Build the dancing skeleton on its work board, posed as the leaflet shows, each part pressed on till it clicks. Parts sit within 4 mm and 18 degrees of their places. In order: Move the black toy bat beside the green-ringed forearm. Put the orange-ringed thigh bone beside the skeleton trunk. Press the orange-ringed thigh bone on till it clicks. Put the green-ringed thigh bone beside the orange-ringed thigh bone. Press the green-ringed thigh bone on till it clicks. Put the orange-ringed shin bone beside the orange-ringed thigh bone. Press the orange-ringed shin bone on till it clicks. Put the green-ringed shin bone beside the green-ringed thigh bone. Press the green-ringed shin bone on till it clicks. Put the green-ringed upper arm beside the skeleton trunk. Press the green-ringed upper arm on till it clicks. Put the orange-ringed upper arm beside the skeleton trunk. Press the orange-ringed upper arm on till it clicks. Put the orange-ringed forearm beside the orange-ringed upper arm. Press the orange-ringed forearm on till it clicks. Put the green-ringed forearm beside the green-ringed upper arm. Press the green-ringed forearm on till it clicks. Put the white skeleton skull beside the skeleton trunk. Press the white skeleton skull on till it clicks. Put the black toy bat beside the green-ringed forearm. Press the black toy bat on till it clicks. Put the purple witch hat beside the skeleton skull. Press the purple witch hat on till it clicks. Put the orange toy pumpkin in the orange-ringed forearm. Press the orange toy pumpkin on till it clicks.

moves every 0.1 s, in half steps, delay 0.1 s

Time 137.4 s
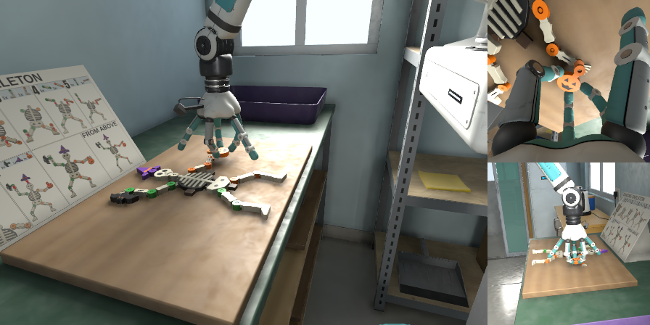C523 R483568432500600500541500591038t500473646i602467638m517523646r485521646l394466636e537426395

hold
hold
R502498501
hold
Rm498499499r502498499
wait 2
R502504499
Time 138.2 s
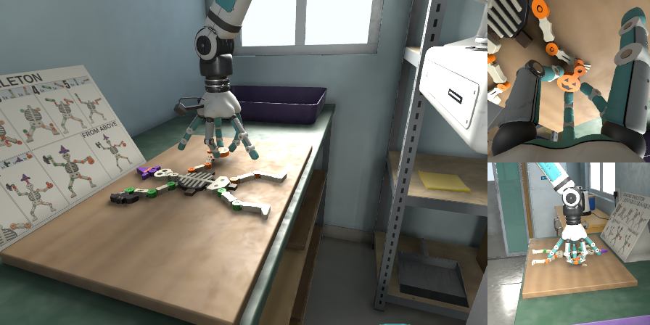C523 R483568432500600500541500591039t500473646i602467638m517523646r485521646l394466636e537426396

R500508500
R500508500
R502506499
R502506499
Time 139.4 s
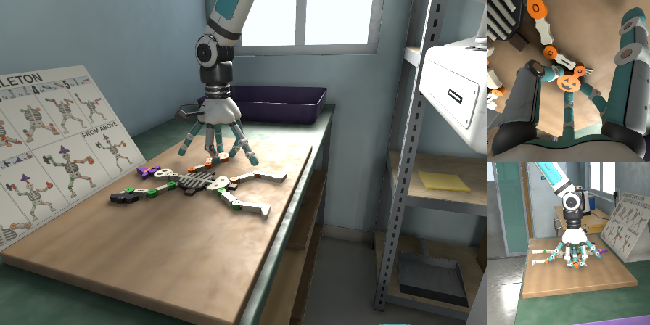C523 R483571432500600500541500591039t500473646i602467638m517523646r485521646l394466636e535429397

Rt500499500m500501500r500501500
hold
Rt500499500m501501500r499501500
Rt500499500m501501500
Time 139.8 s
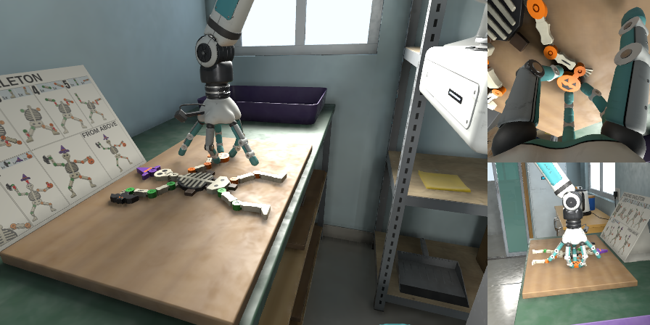C523 R483571432500600500541500591041t500472646i602467638m517524646r484522647l394466636e535429397

Rt500497500m502503500r498502500
Rt500495500i501500499m502503500r497504500l499500499
Ri506498495r497504500l496499497
Rt500497500i508498493m501501500l495498496
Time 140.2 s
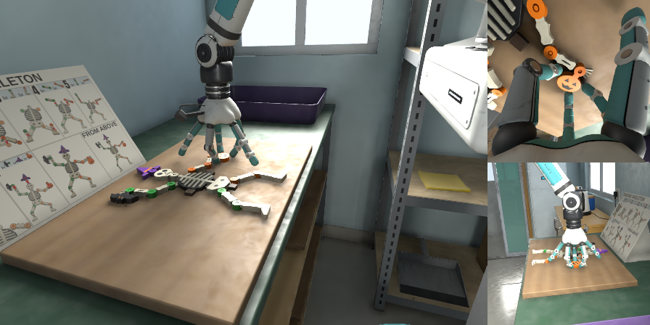C523 R483571432500600500541500591049t500468646i603466637m519527646r482525647l394466636e535429397

R502496501i508497493l493498494
R502482501i506498495r499501500l496498496
R499472504l497499497
R485476531
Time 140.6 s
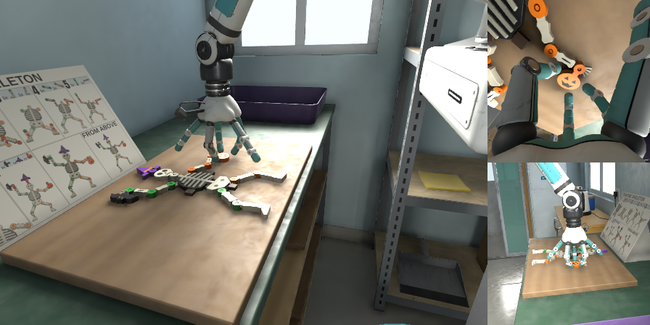C523 R483568432500600500541500591051t500466646i612463630m520527646r480527647l389464631e537427396

R475490556
R482504542i501500500
R496510516
R502512499
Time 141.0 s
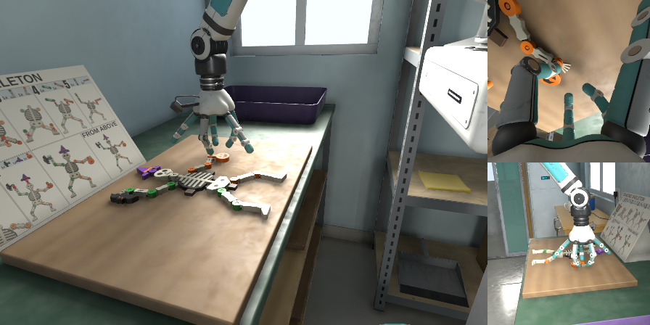C523 R479568440500600500541500591051t500466646i613463629m520527646r480527647l388464630e536431399

R501514498
R502518499
R502522501t500498501
R504522501t500497502
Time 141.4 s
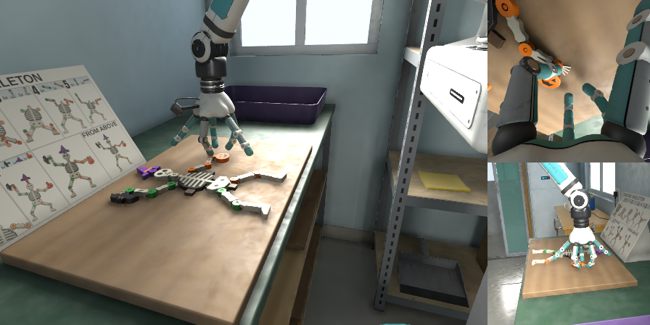C523 R479570440499600499541501591050t500468645i611464631m520527646r480527647l388464630e535432400

R504520501t500496503
Rt500496504
R504520501503502497500t500495504
R504518501
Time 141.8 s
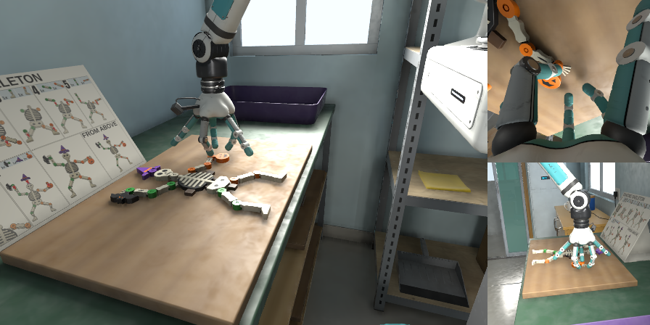C523 R478570440499600498541502591050t500469645i611464631m520527646r480527647l388464630e535433400

R504508501t500494504
R504494501t500494504
R504484499t500494503
R503474497504502499500t500494502m501501500r500501500
